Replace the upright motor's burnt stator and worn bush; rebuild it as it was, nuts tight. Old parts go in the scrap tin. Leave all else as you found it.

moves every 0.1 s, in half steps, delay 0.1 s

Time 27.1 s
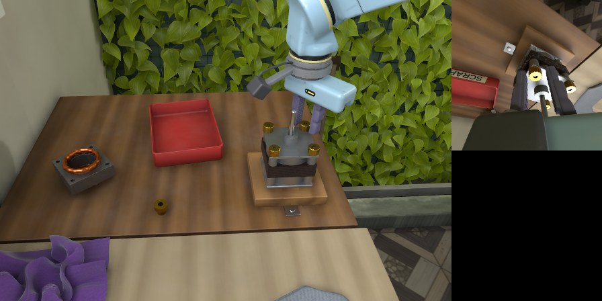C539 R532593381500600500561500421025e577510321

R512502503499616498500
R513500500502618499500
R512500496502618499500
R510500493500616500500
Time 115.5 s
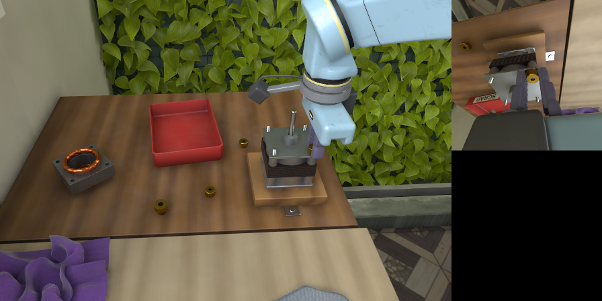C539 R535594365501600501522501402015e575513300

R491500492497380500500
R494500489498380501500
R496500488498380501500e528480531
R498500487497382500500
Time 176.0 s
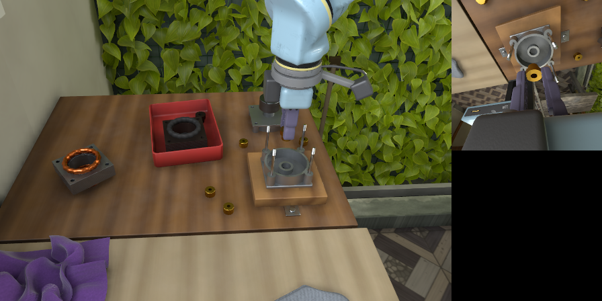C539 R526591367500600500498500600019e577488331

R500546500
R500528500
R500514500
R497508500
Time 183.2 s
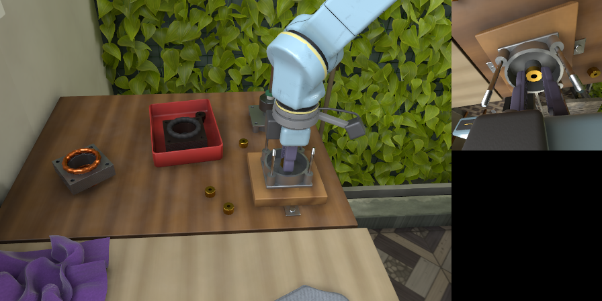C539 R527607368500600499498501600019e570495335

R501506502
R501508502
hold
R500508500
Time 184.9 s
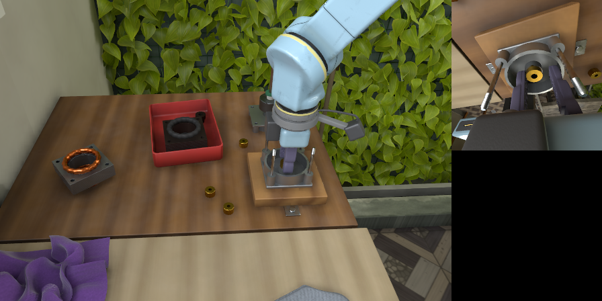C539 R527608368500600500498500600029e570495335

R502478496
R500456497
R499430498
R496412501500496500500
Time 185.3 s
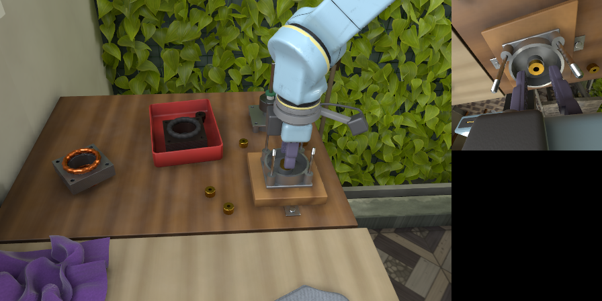C539 R527603367500600500498500600029e573492333

R481416504501482494500
R459434506502464489500
R429460506504438482500
R409482508507416480500
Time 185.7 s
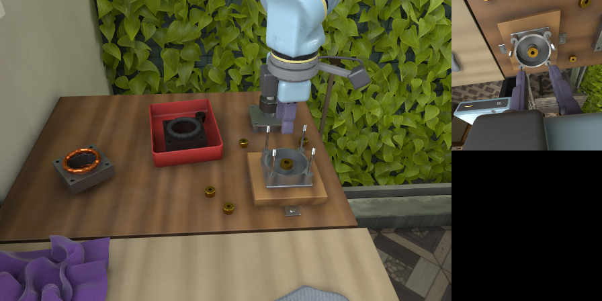C539 R523585367503600501485500599029e577488331

R394502512510406477500
R394512515516404478500
R391518514520404483500
R388520514523404488500
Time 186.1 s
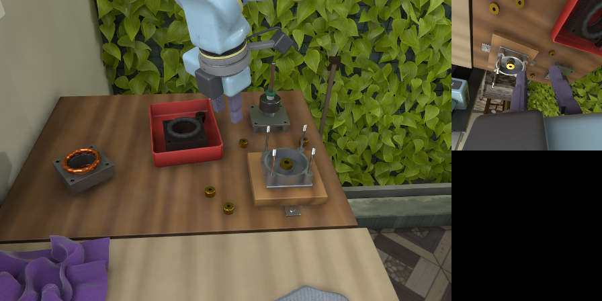C539 R501584370515598515427500568029e563501333

R386522515525404494500
R385522514525404496500
R387524512526406501500
R390526513525410506500
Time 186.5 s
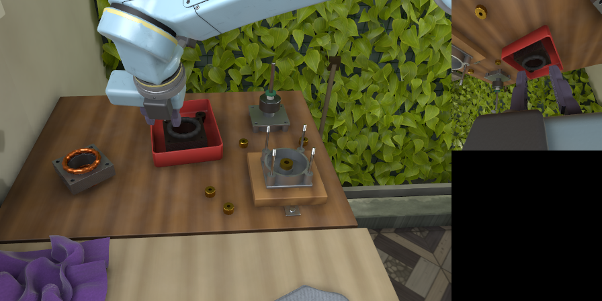C539 R477588373501592539400500503029e551517331

R400528510522420509500
R418532507516434508500
R440536503510450507500
R460540503506466508500
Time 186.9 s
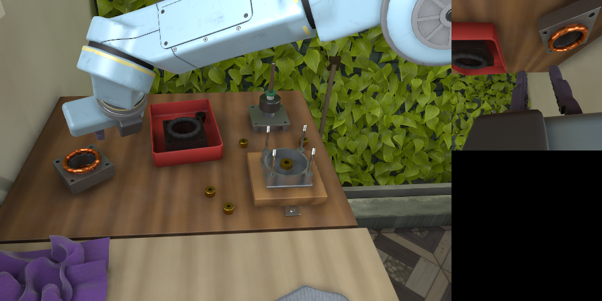C539 R456593375472585546415501447029e547527334

R475536506502482506500
R486528505
R494514505
hold
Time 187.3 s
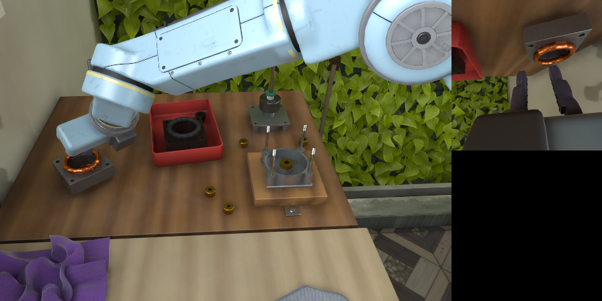C539 R450601376462582543425500434029e545533337

hold
hold
R496510505
R493518508
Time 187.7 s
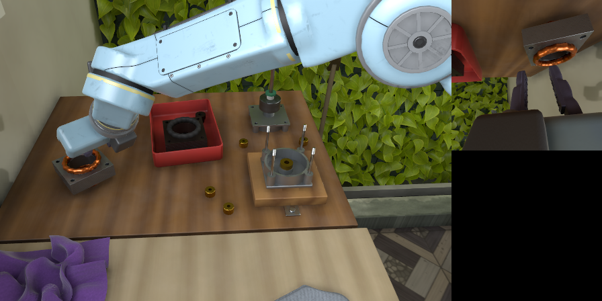C539 R449601376462582543425500434029e545533337

R490526513
R488526514
R486530515
R486532515
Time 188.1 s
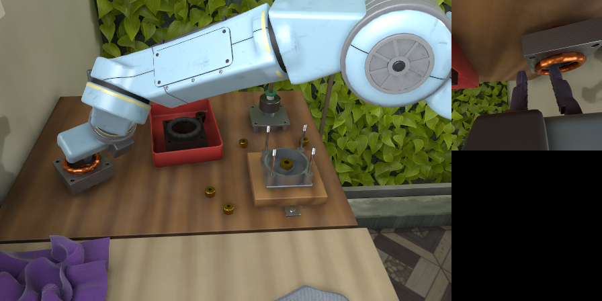C539 R447607379462582543425500434029e543540339

R488526514
R490520510
R491510502
R493504498
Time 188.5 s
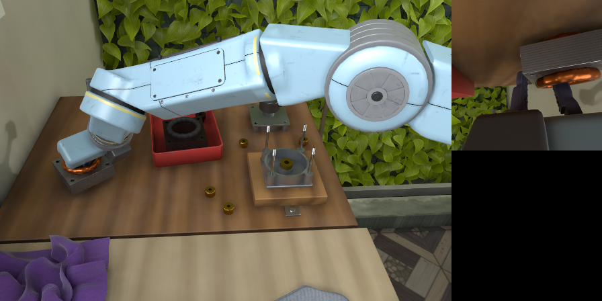C539 R445612381462582543425500434029e541549341

hold
R499500498
R500500500500500500470
R500500500
R500500500
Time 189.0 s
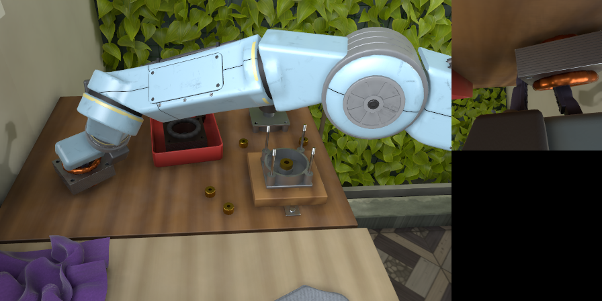C539 R444612381462582543425500434029e540551340

hold
hold
hold
hold
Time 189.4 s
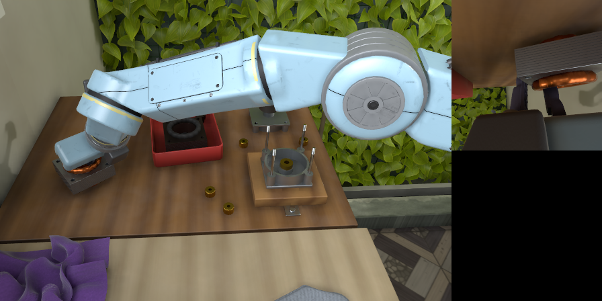C539 R444612381463582543425500434018e540551340

hold
R503484500500502500500
R509468498500508500500
R528450494500522503500
R553444490500540503500
R578442487501556502500
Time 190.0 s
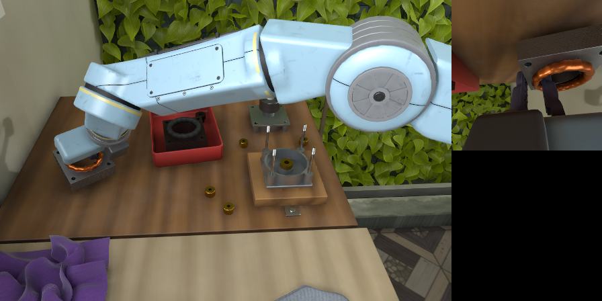C539 R447608380467582546420501440017e541545338

R594446482501568502500
R602450479500574503500
R604456479500576503500
R604460479500576500500
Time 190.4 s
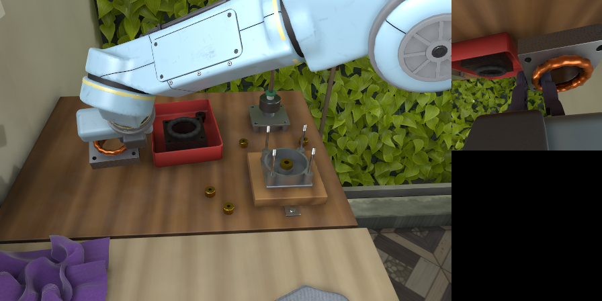C539 R466597377491582556401501484017e545528328

R605462476500578500500
R604464475501578502500
R607464472501578502500
R607464472501578502500
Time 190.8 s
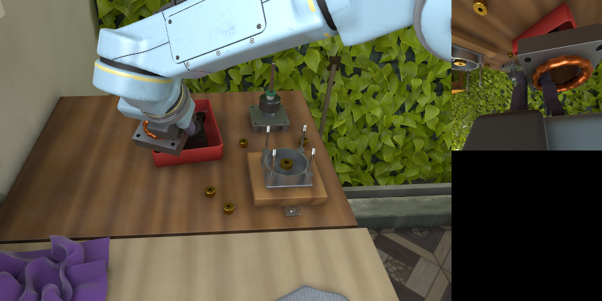C539 R489590372523582552408501540017e549518321

R604466472501578502500
R601468472500578500500e527460490
R600470473502576499500e530458493
R590480473502570499500
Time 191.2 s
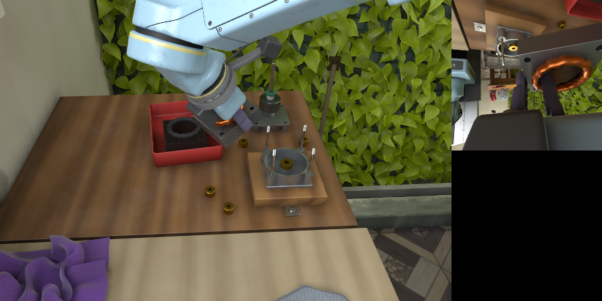C539 R511584366548582531445501584017e555509319

R578490477503560500500
R560506483503546500500
R539518488502530499500
R518522494502516499500
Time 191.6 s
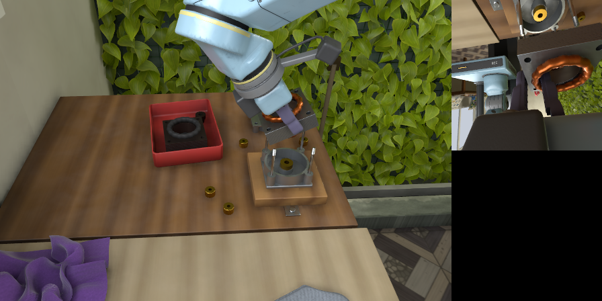C539 R528583361557582507487501599017e560502320

R504520499
R500512500
hold
hold
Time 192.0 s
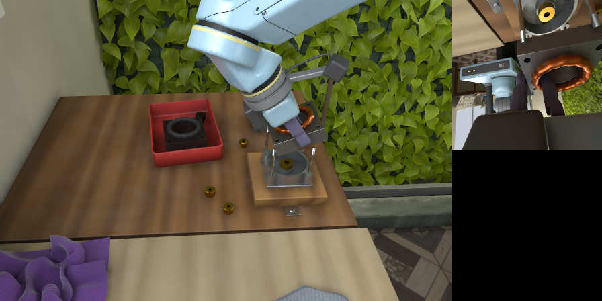C539 R531587361557582503494501600017e559503320

hold
R497484500
R497470500501500502500
R498462501502500509500
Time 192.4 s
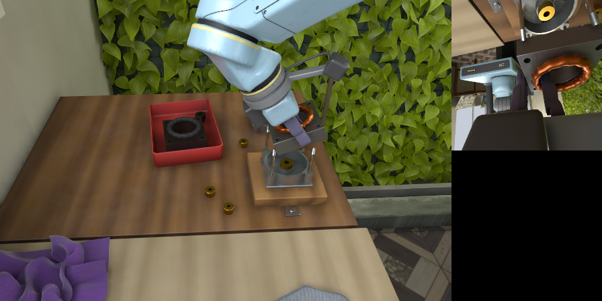C539 R531586361557582503494501600017e559503320

R498464501502500519500
R497478500501498534500
R494492499499498546500
R494508499498500541500
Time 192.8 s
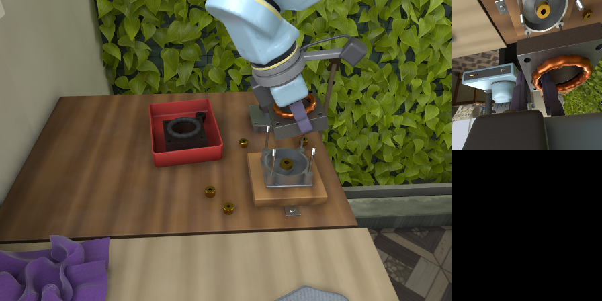C539 R530581361541591503492501600017e567495320

R494520499499502528500
R496524498501500514500
R500520500
R501510502
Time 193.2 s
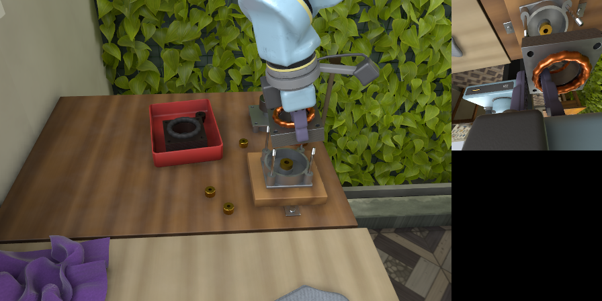C539 R529586360524597501492501600017e573490322

R498502501
R500498500
hold
hold
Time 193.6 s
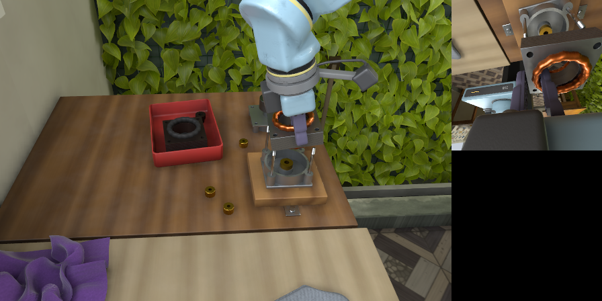C539 R529587361523597501492501600017e572490322

R500484500
R500474500501500502500
R500474500502496509500
R500484500500492517500
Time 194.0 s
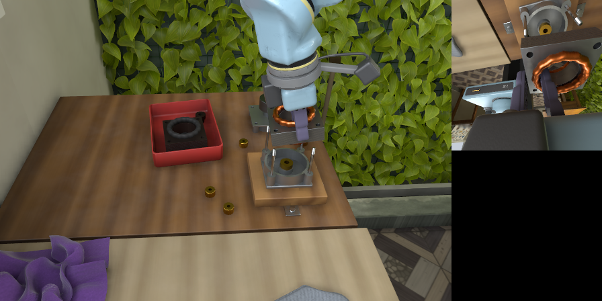C539 R529584361522597501492501600017e573489322

R500494500500492523500
R500500500500494520500
R500508500501496512500
R500514500
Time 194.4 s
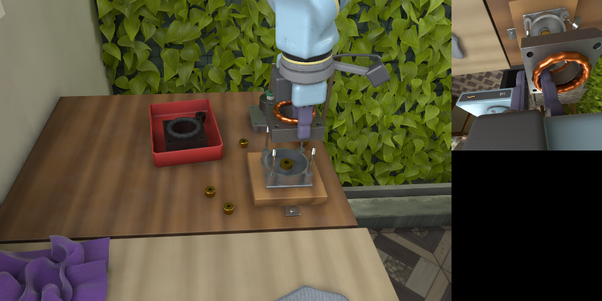C539 R529584360508600500486501599017e579485323

R500510500
R500502500
R500498500
hold
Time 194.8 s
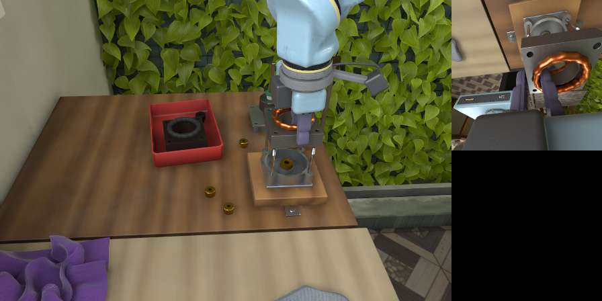C539 R529587360508600500486501599017e578486324

hold
hold
R500496500501500502500
R500498500500498503500
R501500502
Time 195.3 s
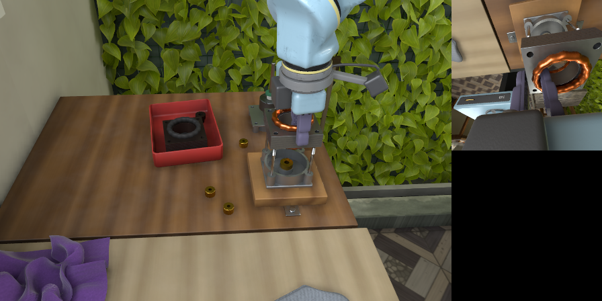C539 R529587360507600500486501599017e578486324

R501502502
R500506500
R500506500
R498506501
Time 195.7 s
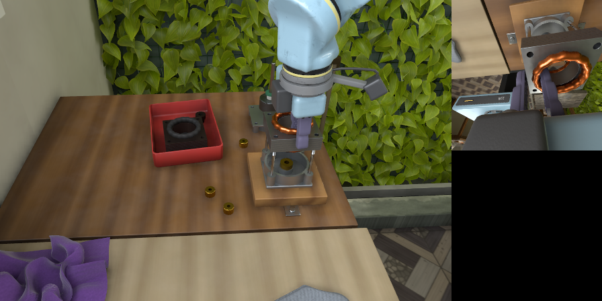C539 R529589360507600499485502599017e578486324

R500506500
R500508500
R501506502
R501506502e494506495
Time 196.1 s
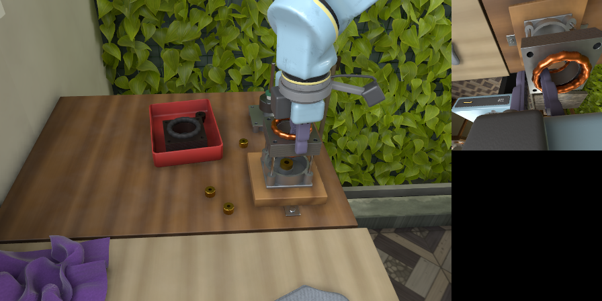C539 R529591360507600499485502599017e577487325

R500506500e492506493
R499506498
R500506500
R501506502
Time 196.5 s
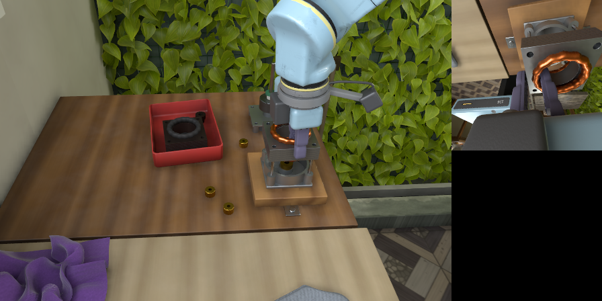C539 R529594360507600499485502599017e575488324

R501506502
R500506500
R500506500
R500506500
